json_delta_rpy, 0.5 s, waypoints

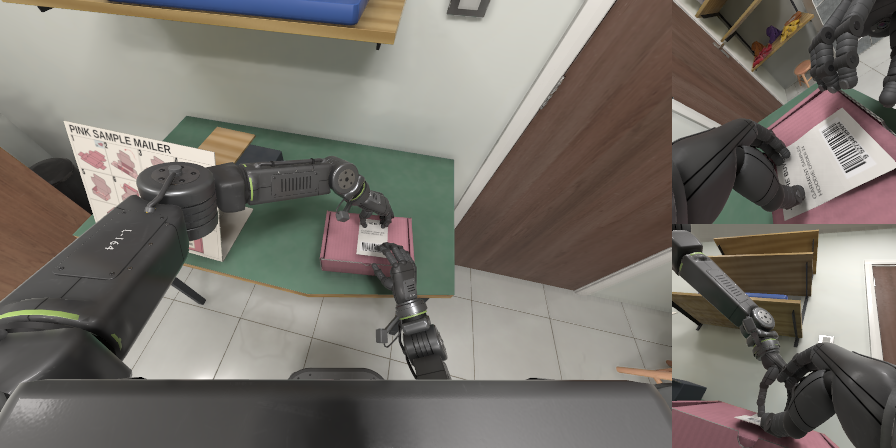R 392 -97 896, 80 47 -37, 49 -15 86, 38, tips 13 12 104, 18 63 105, 4 63 105, -10 63 102, -23 65 91. L 504 -100 865, 0 0 -100, -4 100 0, 34, tips 13 -16 105, 17 -64 105, 4 -62 105, -10 -63 102, -23 -65 92. Base. Head 0 56. Camera 122 1 1438, 56 0 -83, 0 -100 0

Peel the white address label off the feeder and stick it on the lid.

{"right": {"position": {"x": -55.3, "y": -40.1, "z": 19.3}, "rotation": {"roll": 0.1, "pitch": -0.1, "yaw": 0.1}, "grip": 0.43, "thumb": {"thumb_x": -0.6, "thumb_y": 3.0, "thumb_z": -0.2}, "index": {"index_x": 0.0, "index_y": 0.1, "index_z": 0.0}, "middle": {"middle_x": 0.2, "middle_y": 0.0, "middle_z": 0.0}, "ring": {"ring_x": 0.0, "ring_y": -0.1, "ring_z": 0.0}, "little": {"little_x": 0.0, "little_y": 0.2, "little_z": 0.0}}, "left": {"position": {"x": -10.7, "y": 1.7, "z": 6.3}, "rotation": {"roll": 0.3, "pitch": 0.2, "yaw": 0.0}, "grip": 0.46, "thumb": {"thumb_x": -0.3, "thumb_y": 1.2, "thumb_z": 0.6}, "index": {"index_x": 0.5, "index_y": -0.4, "index_z": 0.1}, "middle": {"middle_x": -0.5, "middle_y": -4.5, "middle_z": 2.1}, "ring": {"ring_x": 0.0, "ring_y": 0.1, "ring_z": 0.0}, "little": {"little_x": -0.1, "little_y": 0.2, "little_z": 0.0}}}
